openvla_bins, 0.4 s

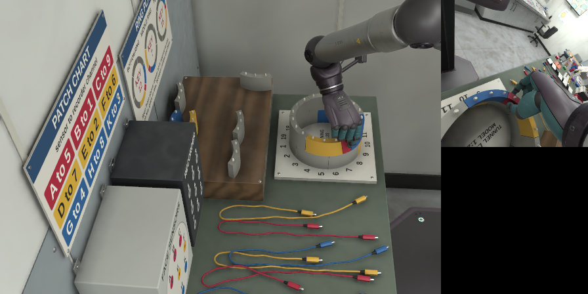R 319 -18 1437, 8 71 70, 42 61 -67, 10, tips 16 29 124, 16 63 125, 7 45 63, -10 43 56, -22 42 51. Base. Camera 1064, -7 -70 -71

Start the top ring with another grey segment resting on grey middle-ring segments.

112 96 118 129 134 140 33 127 128 129 127 131 128 128 127 133 128 126 132 127 127 131 128 128 128
